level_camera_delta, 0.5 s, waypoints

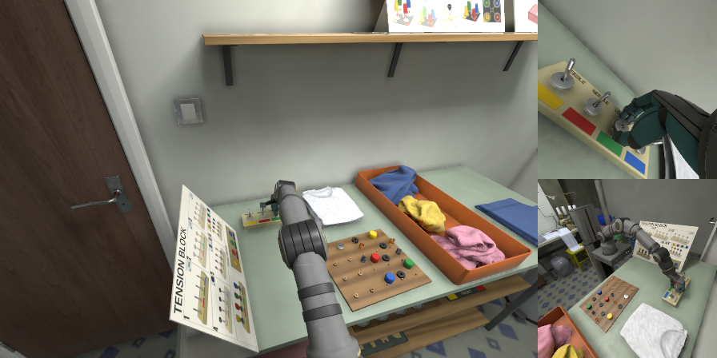R 28 636 706, 0 100 1, -14 -1 99, 21, tips 13 22 104, 20 55 105, 6 57 105. Base. Camera 1483, 0 56 83, 100 0 0

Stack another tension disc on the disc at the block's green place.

R500504500500498500486t500502500i500499500m500499500 B500500500
